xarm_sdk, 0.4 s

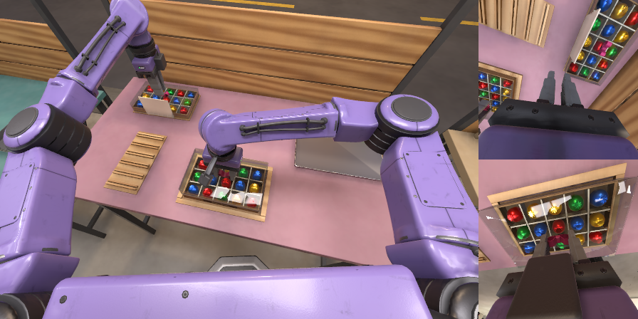R 401 31 936, 3 1 -100, -25 -97 -2, 39. L 673 242 1032, 0 0 -100, 100 -8 0, 17. Base. Head -2 58. Camera 119 -2 1462, 53 -2 -85, -3 -100 0
right.set_servo_cartesian([400.8, 30.7, 935.5, -178.9, -1.7, -14.7])
right.set_gripper_position(353)
left.set_servo_cartesian([672.5, 242.3, 1032.3, -180.0, -0.1, 85.6])
left.set_gripper_position(154)
base.move(0.0, 0.0, 0.0)
head.move(-2.0, 57.9)

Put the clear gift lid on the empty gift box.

right.set_servo_cartesian([402.3, 30.9, 918.4, -179.8, -0.2, -14.5])
right.set_gripper_position(261)
left.set_servo_cartesian([672.4, 242.2, 1032.3, -180.0, -0.1, 85.6])
